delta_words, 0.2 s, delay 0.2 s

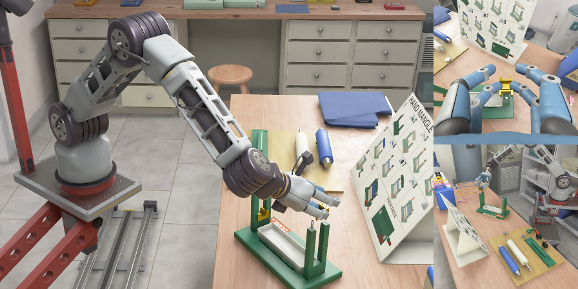R 230 713 1043, 70 58 43, 53 0 -85, 32, tips 19 -24 147, 18 24 147, -18 14 146, -18 -14 146. Base. Camera 947, -1 47 88, 100 1 0

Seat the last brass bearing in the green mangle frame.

R down 3 near 1 tipaway 0 close 1t500501500i500499500m500484493r500515494 B500500500
